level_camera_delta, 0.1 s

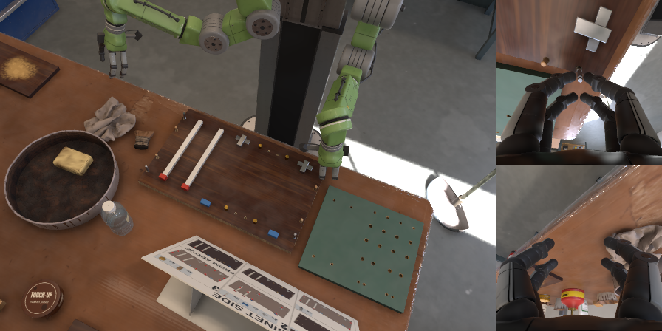R -447 969 943, -30 94 -16, 50 1 -87, 72, tips 18 -44 146, 18 44 146, -18 44 146, -18 -44 146. L 280 1010 561, 16 99 -2, 18 -1 98, 9, tips 18 13 147, 18 -12 147, -18 -9 146, -18 9 146. Base. Camera 1064, 2 87 50, 100 -3 0

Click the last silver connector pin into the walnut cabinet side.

R500500500500500500501t500500500i500500500m500500500r500500500 L499486500500500500506t500503500i500497500m500494500r500505500 B500500500
